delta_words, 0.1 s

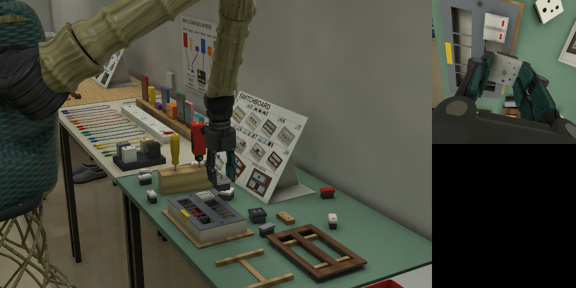R 4 653 1619, 1 100 1, 94 -1 35, 44. Base. Camera 789, -1 32 95, 100 2 0

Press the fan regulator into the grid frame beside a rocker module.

R left 26 down 21 near 4 ccw 5 tipleft 1 close 10 B500500500
